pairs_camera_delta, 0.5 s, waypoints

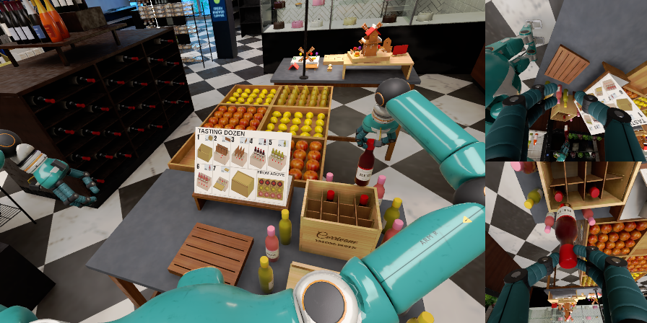R 416 -59 795, 24 44 86, -93 -14 33, 17, tips 0 -16 145, 12 18 146, -12 18 146. L -447 98 730, 58 60 55, -12 -61 79, 26, tips 0 22 146, 12 -21 147, -12 -21 147. Base. Camera 902, -11 -78 -61

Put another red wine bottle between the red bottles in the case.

R: position x=-43 y=+10 z=-4 rotation rx=-1.0 ry=-2.6 rz=-1.1 grip=-15 thumb thumb_x=+0 thumb_y=+25 thumb_z=-13 index index_x=+0 index_y=-21 index_z=-8 middle middle_x=+0 middle_y=-20 middle_z=-8 | L: position x=+0 y=+0 z=+0 grip=+1 thumb thumb_x=+0 thumb_y=+0 thumb_z=+0 index index_x=+0 index_y=+0 index_z=+0 middle middle_x=+0 middle_y=+0 middle_z=+0 | base forward=+0 left=+0 turn_left=+0.0
